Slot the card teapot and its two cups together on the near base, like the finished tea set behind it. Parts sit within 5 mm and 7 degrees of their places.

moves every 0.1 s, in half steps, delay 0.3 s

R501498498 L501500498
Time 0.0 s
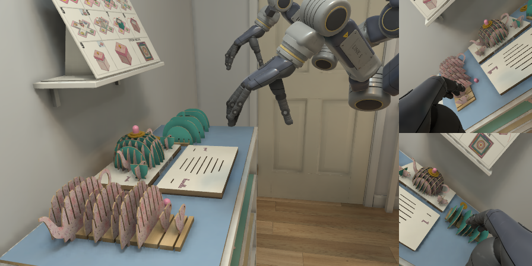C519 R534534517500600500403500523096t515488623i521606624m504606625r487607622l472604602e615530540 L528550406500600500597500477096t515512623i521394624m504394625r487393622l472396602e601543435

hold
Li501500500r500511501l500502501
Li502500500m501500500r500542494l502524507
Li502500500m502500500r502563467l506554496
Lr503550448l507560468
Ll505537455
Ll501511465
Ll500500486
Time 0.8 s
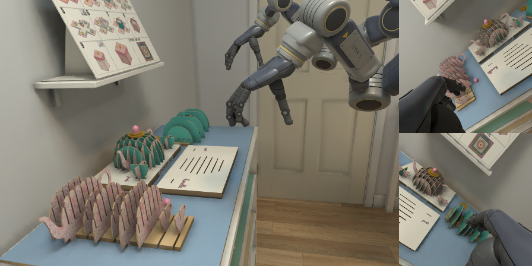C519 R534534517500600500403500523096t515488623i521606624m504606625r487607622l472604602e615530540 L528550406500600500597500477096t515512623i523395624m505394625r488439613l474424609e601543435

Lr500499495l500499494
L501498498
L499494498501500502500r500500498
L493488498502500506500r500500499e493502496
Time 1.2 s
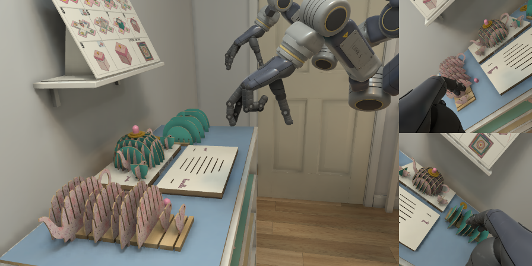C519 R534534517500600500403500523096t515488623i521606624m504606625r487607622l472604602e615530540 L528550406500600500597500477096t515512623i523394624m506394625r490461570l478462563e601543435

L485482498502498508500e487506491
L479476500503498511500e484508490
L476468503502498514500e482510489
L472462504503498518500e478512484
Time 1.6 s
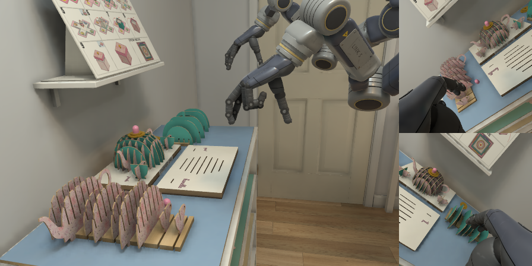C519 R534534517500600500403500523096t515488623i521606624m504606625r487607622l472604602e615530540 L527549406498600500597502477096t515512623i523394624m506394625r490460567l479461560e601543434

L469456507504500520500e475512480
L467452510506500521500e474514477
L466448512506502521500e469514474
L467444516505502524500e468516470
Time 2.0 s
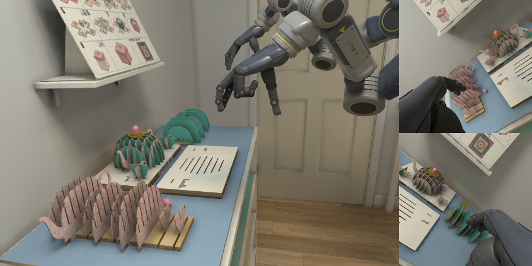C519 R534534517500600500403500523096t515488623i521606624m504606625r487607622l472604602e615530540 L521542407488599502597512479096t515512623i523394624m506394625r490460566l479461560e597545432

L469444522505504524500e469520466
L473446529507506523500e467520460
R503498497 L479450534506508521500e468520457
L482456539506512519500e469522453
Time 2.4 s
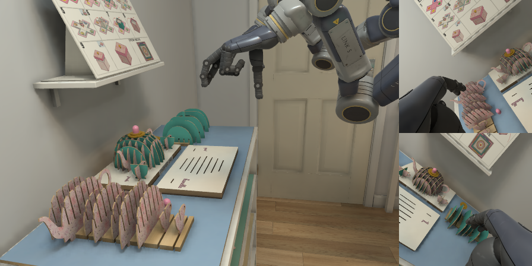C519 R534534517500600500403500523096t515488623i521606624m504606625r487607622l472604602e615530540 L513531411472596506594528479096t515512623i523394624m506394625r490460566l479461560e590548426

L489464545505514517500e470522449
L495476552504516513500e471522446
L498490557505516509500e474522443
L505504559506518505500e478520440
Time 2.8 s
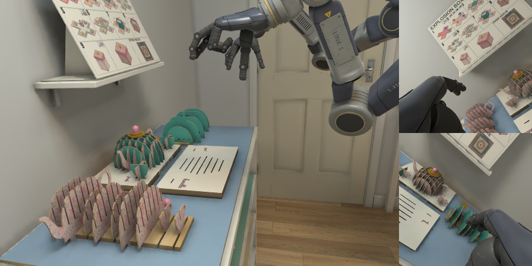C519 R535534517500600500403500523096t515488623i521606624m504606625r487607622l472604602e615530540 L507520419458590511586543474096t515512623i523394624m506394625r490460566l479461560e583552417

L512520559504520499500e481520437
L512530555501520498500e483518436
L510534545496520501500e485514436
L505532532491518505500e484510434
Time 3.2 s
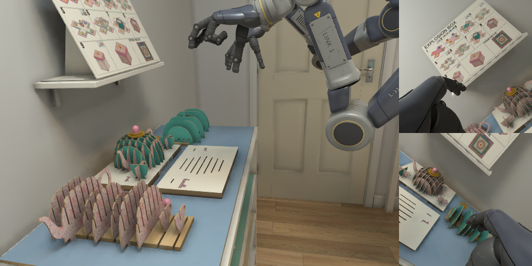C519 R535534517500600500403500523096t515488623i521606624m504606625r487607622l472604602e615530540 L506517432454587519579550465096t515512623i523394624m506394625r490460566l479461560e577557405

L499530519486516510500e485506431
L497534511483516513500e489506430
L500538506485516513500e491504430
L502530499490514507500e484494427
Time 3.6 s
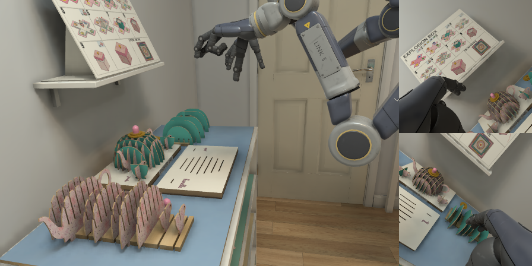C519 R535534517500600500403500523096t515488623i521606624m504606625r487607622l472604602e615530540 L507524443457587523573549453096t515512623i523394624m506394625r490460566l479461560e574560391

L503502489500508500500e470476423
L504470472511500495500e457454419
L509454455514494490500e452436412
L515458445512490484500e457426406
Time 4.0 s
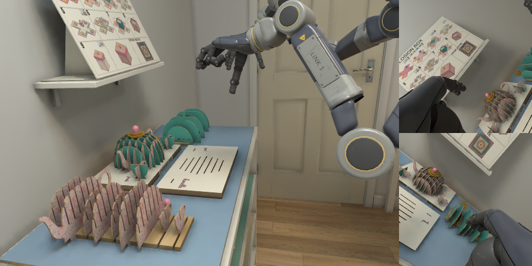C519 R535534517500600500403500523096t515488623i521606624m504606625r487607622l472604602e615530540 L507532445452586518563548440096t515512623i523394624m506394625r490460566l479461560e571560375

L519472438508486479500e469420405
L520488433504484478500e483418409
L521504431499480477500e496420409
L522516428497476476500e506422417
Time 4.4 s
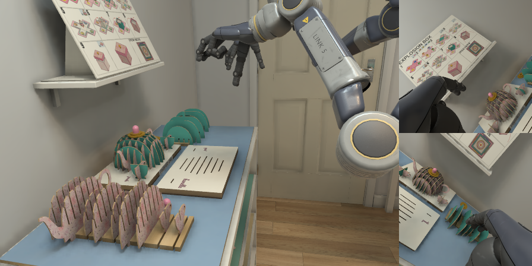C519 R534534517500600500403500523096t515488623i521606624m504606625r487607622l472604602e615530540 L508525437457587524569548446096t515512623i523394624m506394625r490460566l479461560e562548356

L521524425494474475500e516424422
L522528422492474475500e523426430
L524530422493472477500e529432437
L525530425493472477500e531438445
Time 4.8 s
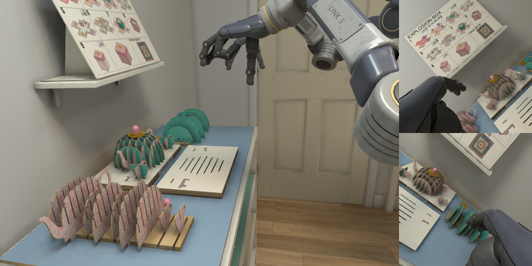C519 R534534517500600500403500523096t515488623i521606624m504606625r487607622l472604602e615530540 L513526422470593518584535458096t515512623i523394624m506394625r490460566l479461560e561530336

L525530430494472479500e531444457
L524528434492472481500e529450464
L524524441493476483500e527454473
L522520449494478487500e525460478
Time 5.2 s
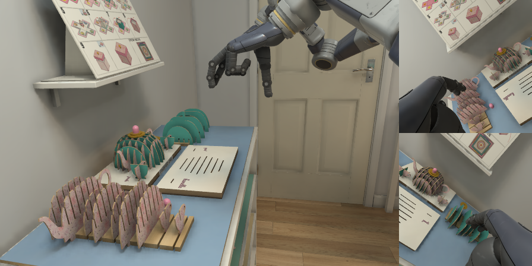C519 R534534517500600500403500523096t515488623i521606624m504606625r487607622l472604602e615530540 L518533404484598509595517476096t515512623i523394624m506394625r490460566l479461560e567516321

L519516459495482489500e519470482
L515512468497486490500e515478487
L510506478498492494500e509490495
L505500490498496499500e501492498
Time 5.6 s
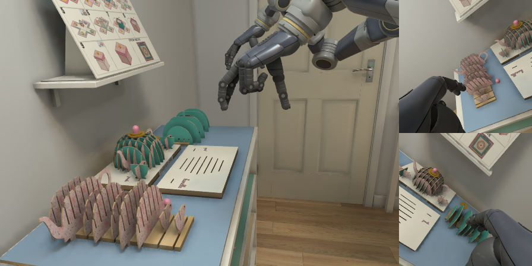C519 R534534517500600500403500523096t515488623i521606624m504606625r487607622l472604602e615530540 L524538391495600502600505494096t515512623i523394624m506394625r490460566l479461560e574506314

L503500497
hold
hold
hold
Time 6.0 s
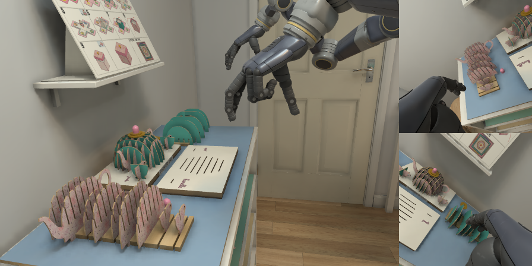C519 R534534517500600500403500523096t515488623i521606624m504606625r487607622l472604602e615530540 L526540386500600500600500502096t515512623i523394624m506394625r490460566l479461560e577503312

hold
hold
L504498501
hold
L504498499
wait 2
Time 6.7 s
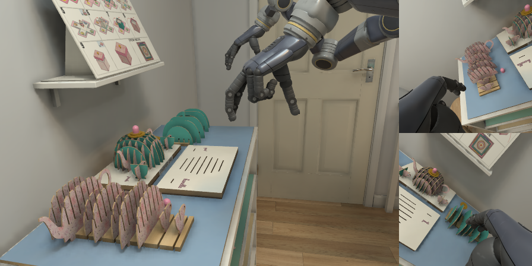C519 R534534517500600500403500523096t515488623i521606624m504606625r487607622l472604602e615530540 L526540386500600500600500502096t515512623i523394624m506394625r490460566l479461560e577502312

L502518501t500494501i500510501m500507500
L502538501502500499500t500488501i500515501m500512500
L502546501t500487501i501513500m500512500
L502540499t500487500i501511500m500512500
L502522499t500488500i500512500m500512500
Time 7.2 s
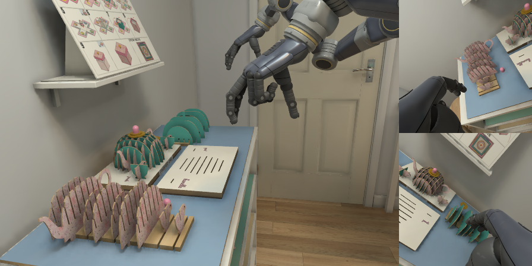C519 R535534517500600500403500523096t515488623i521606624m504606625r487607622l472604602e615530540 L526543386500600500600500502094t515509624i523401625m506398625r490460566l479461560e577503312

L502506499t500487500i500513500m500512500
Lt500488500i500512500m500512500
Lt500489500i500512500m500512500
Lt500490500i500512500m500512500
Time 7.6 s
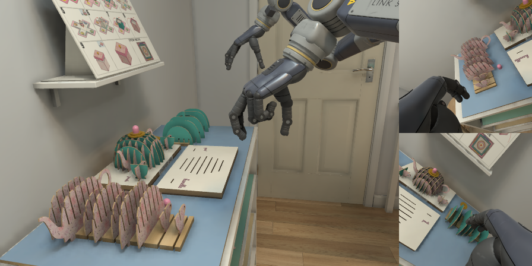C519 R534534517500600500403500523096t515488623i521606624m504606625r487607622l472604602e615530540 L526550386500600501600500502061t515492624i524418625m506414625r490460566l479461560e578509312

Lt500491500i500512500m500512500
Lt500490500i500506500m500512500
Lt500490500i500504500m500505500 B502501498
Lt500496500m500504500 B509504490
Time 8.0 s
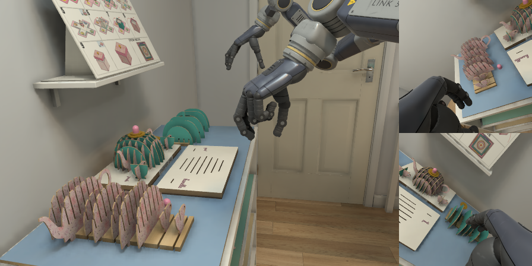C519 R534534517500600500403500523096t515488623i521606624m504606625r487607622l472604602e615530540 L526550386500600501600500502032t515478624i524433626m506430625r490460566l479461560e578509312

Lt500496500 B520508479
Lt500497499i499503499m500504499l500500499 B531512468
Lt500498500i500501500m500501500l501500500 B539516459
B546518452
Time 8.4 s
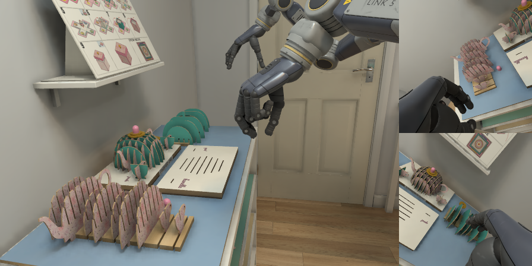C519 R535533519500600500403500525096t515488623i521606624m504606625r487607622l472604602e615530540 L524550388500600501600500500015t515469625i524439626m506438626r490460566l479461560e575509312

Li500499500 B550519448
B551520447
B549519448
B546517452
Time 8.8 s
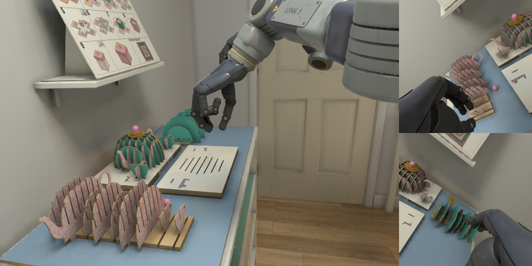C519 R528534531500600500407500537096t515488623i521606624m504606625r487607622l472604602e612530541 L500550403500600501599500487012t515467624i524440625m506440625r490460566l479461560e545509320

B539515459
B531512467
B521509477
B510504489
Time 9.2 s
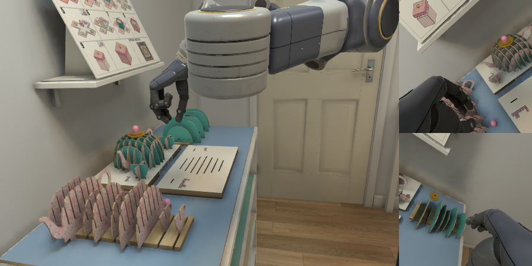C519 R524534546500600500414500551096t515488623i521606624m504606625r487607622l472604602e608530544 L476550424501600501596500472012t515467625i523440625m506440626r490460566l479461560e507509335

hold
hold
hold
hold
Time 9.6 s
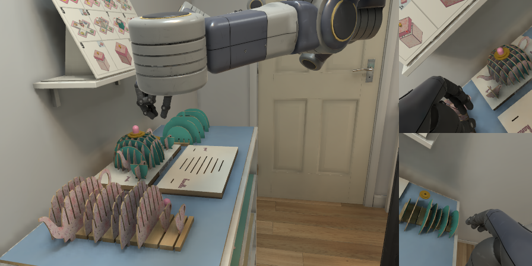C519 R523534552500600500417500556096t515488623i521606624m504606625r487607622l472604602e607530545 L468550433501600500594499466012t515467625i523440625m506440626r490460566l479461560e491509344

hold
hold
hold
hold
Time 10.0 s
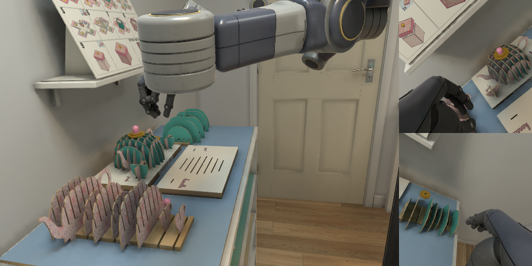C519 R524534552500600500417500556096t515488623i521606624m504606625r487607622l472604602e607530545 L470550432500600500594500466012t515467625i523440625m506440626r490460566l479461560e491509344

hold
L485506491
L467516483
L456522479
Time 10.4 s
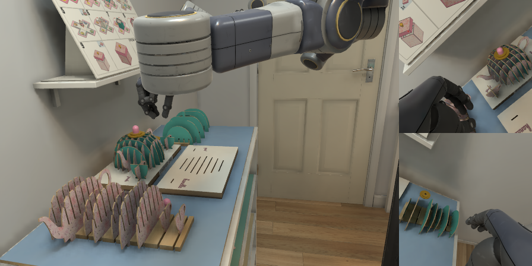C519 R523534552500600500417500556096t515488623i521606624m504606625r487607622l472604602e607530545 L469550432500600501594500466012t515467625i523440625m506440626r490460566l479461560e491509344

L449526473499500498500
L437532468e517512479
L426536463e516516485
L421538460502498499500e513518490
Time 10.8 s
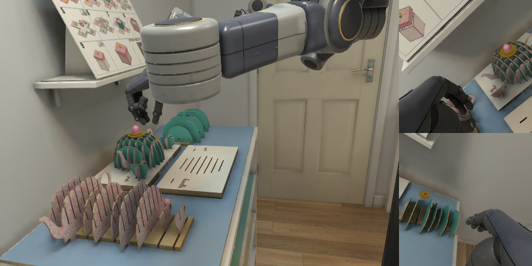C519 R523534552500600500417500556096t515488623i521606624m504606625r487607622l472604602e607530545 L461554429501600500594499466012t515467625i523440625m506440626r490460566l479461560e494511342

L418540459500498497500e506518498
L417540461e499516506
L417540461e496512508
L422538461500500500500
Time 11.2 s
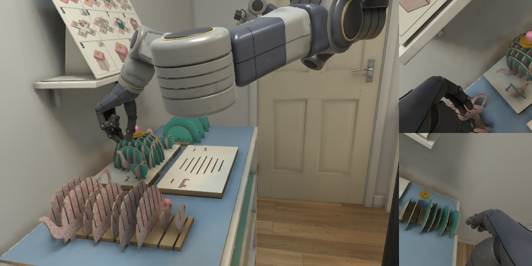C519 R524534552500600500417500556096t515488623i521606624m504606625r487607622l472604602e607530545 L445562421503600500594497467012t515467625i523440625m506440626r490460566l479461560e497514338

L429534464
L441526470
L455522477
L463518481500498500500
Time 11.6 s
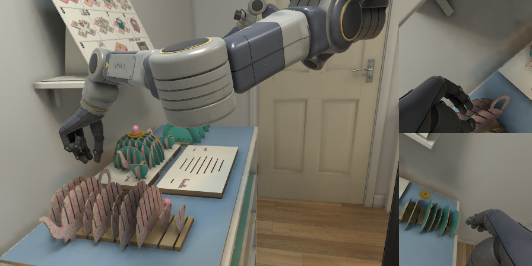C519 R523534552500600500417500556096t515488623i521606624m504606625r487607622l472604602e607530545 L427571412504600499594496467012t515467625i523440625m506440626r490460566l479461560e497517339

L471514485
L484506492
hold
L502498499
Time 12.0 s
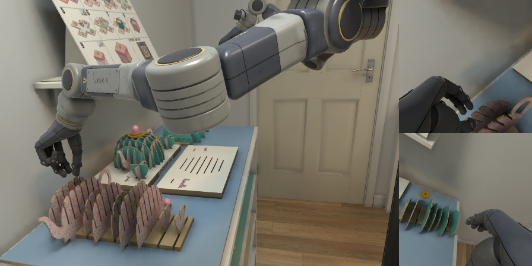C519 R523534552500600500417500556096t515488623i521606624m504606625r487607622l472604602e607530545 L416576407505600500594496467012t515467625i523440625m506440626r490460566l479461560e495520343

hold
L504500499
L503512500498500501500
L504522502e500504503
L504526502
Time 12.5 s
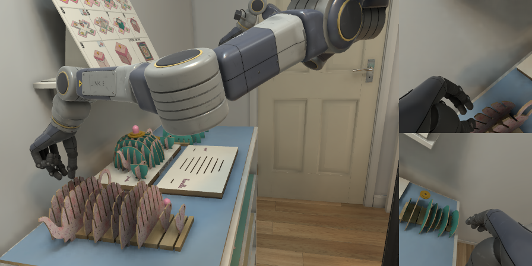C519 R523534552500600500417500556096t515488623i521606624m504606625r487607622l472604602e607530545 L415577407504600500594496467012t515467625i523440625m506440626r490460566l479461560e494521344

L504522499
L504520499
L503518498
L502512499
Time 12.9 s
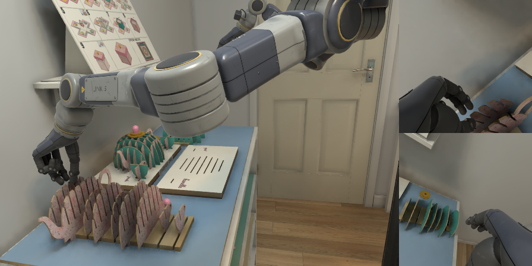C519 R523534552500600500417500556096t515488623i521606624m504606625r487607622l472604602e607530545 L415581407504600499594496467012t515467625i523440625m506440626r490460566l479461560e495522344

hold
hold
hold
Lt501491499i498505499m499506498
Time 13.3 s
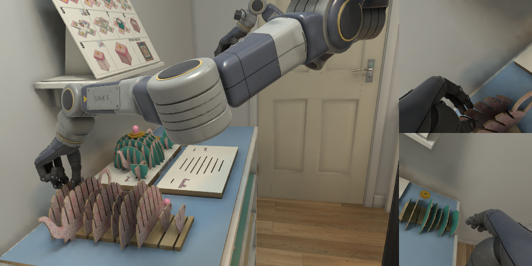C519 R523534552500600500417500556096t515488623i521606624m504606625r487607622l472604602e607530545 L415585407504600499594496467012t515467625i523440625m506440626r490460566l479461560e495524344

Lm499506498
Lt501491498i498505498m499506497
Lt501493498i499505498m499506497
Lt501490497i499506498m500506497
Lt501488496m500506497
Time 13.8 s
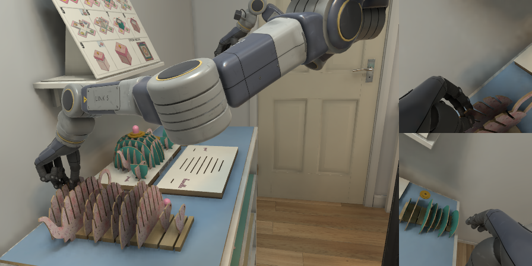C519 R523534552500600500417500556096t515488623i521606624m504606625r487607622l472604602e607530545 L415585407504600499594496467001t516460624i522444624m505445624r490460566l479461560e495525344

Lt501487495m500506497
Lt501486495i500506498
Lt501485494
hold
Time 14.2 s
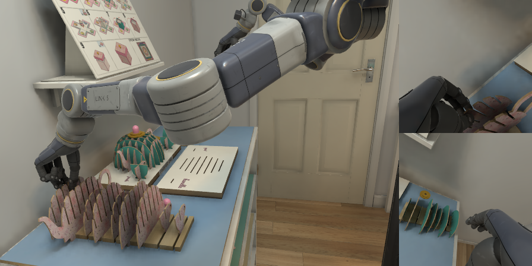C519 R523534552500600500417500556096t515488623i521606624m504606625r487607622l472604602e607530545 L415585407504600499594496467000t516459624i521445624m504446623r490460566l479461560e495524344

hold
L503478500
L503456500
L502430499e494466495
L502412499e492454493
L503402500e492448493
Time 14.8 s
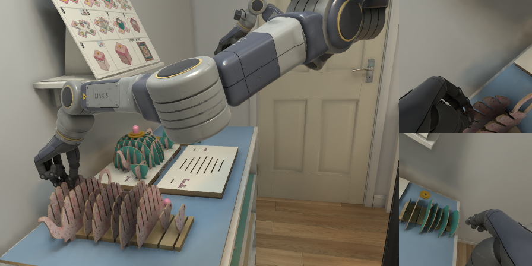C519 R523534552500600500417500556096t515488623i521606624m504606625r487607622l472604602e607530545 L415582407504600499594496467000t516458624i521444624m503446623r490460566l479461560e495524344

L503404500e490452500
L503420500e494462499
L503442500e496472501
L502470499
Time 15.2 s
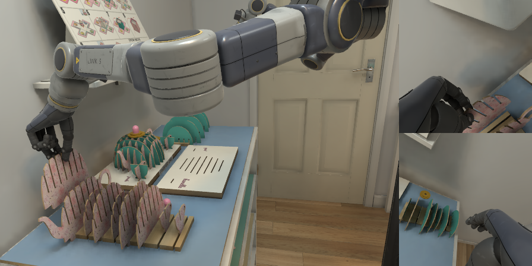C519 R523534552500600500417500556096t515488623i521606624m504606625r487607622l472604602e607530545 L415564407503600499594496467000t516458624i521444624m503447623r490460566l479461560e494515342

hold
hold
hold
hold
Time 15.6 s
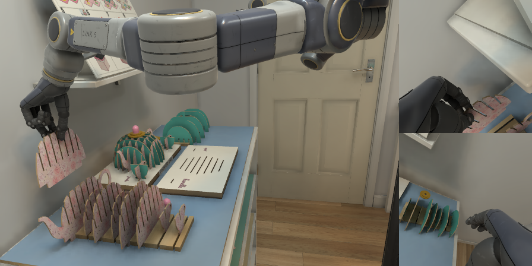C519 R523534552500600500417500556096t515488623i521606624m504606625r487607622l472604602e607530545 L415553407504600499594496467000t516458624i521444624m503447623r490460566l479461560e493508342

L518482504
L539470508501502502500
L569478518
L594496526e520496477
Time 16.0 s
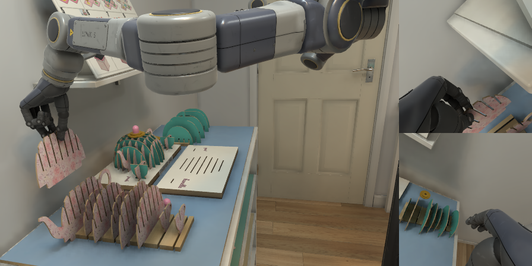C519 R523534552500600500417500556096t515488623i521606624m504606625r487607622l472604602e607530545 L415553407504600499594496467000t516458624i521444624m503447623r490460566l479461560e493508342

L606508532e520496477
L605514535e515500483
L603518539500502500500e508506491
L601518543501502502500e502510499
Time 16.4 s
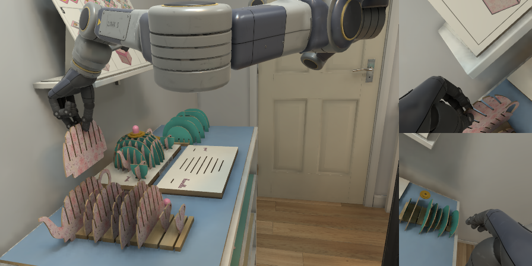C519 R523534552500600500417500556096t515488623i521606624m504606625r487607622l472604602e607530545 L431550411503600499594497467000t516458624i521444624m503447623r490460566l479461560e497507337

L601520546e490510510
L599520550e479514521
L596520555500502500500e467514536
L592522560e456516554
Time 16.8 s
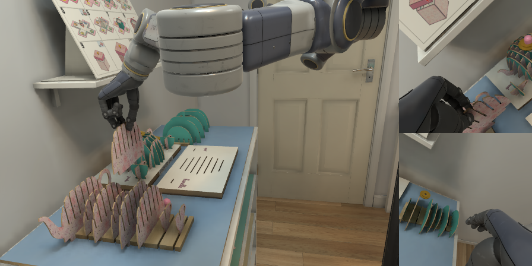C519 R523534552500600500417500556096t515488623i521606624m504606625r487607622l472604602e607530545 L453554421501600500594499466000t516458624i521444624m503447623r490460566l479461560e499508335

L586524565501502502500e449518572
L579524573e444520591
L568526582502502499500e446522610
L557528590503502500500e454524621
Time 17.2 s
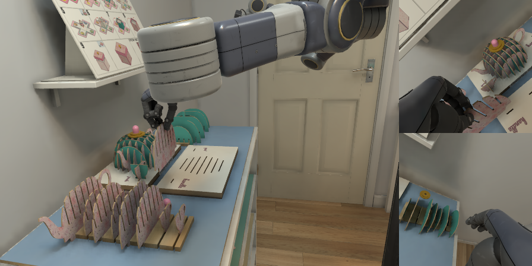C519 R523534552500600500417500556096t515488623i521606624m504606625r487607622l472604602e607530545 L474559433501600500594499465000t516458624i521444624m503447623r490460566l479461560e493511343

L542530597501502502500e466526627
L528532599501502502500e480524621
L513538596501502502500e491522603
L502542584e501522583
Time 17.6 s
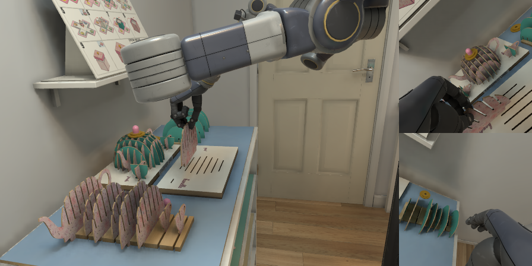C519 R523534552500600500417500556096t515488623i521606624m504606625r487607622l472604602e607530545 L487565452500600502593501464000t516458624i521444624m503447623r490460566l479461560e482516365

L497546555e505524549
L497544525503502500500e506518521
L496526505e503512500
hold
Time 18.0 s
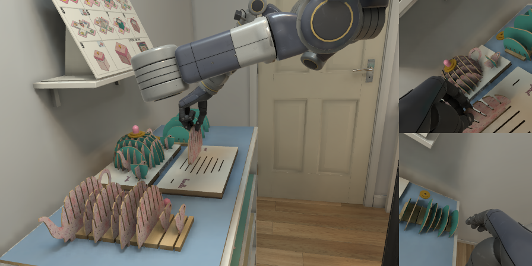C519 R524534552500600500417500556096t515488623i521606624m504606625r487607622l472604602e607530545 L489574472499600502593501463000t516458624i521444624m503447623r490460566l479461560e479521389

hold
hold
hold
hold
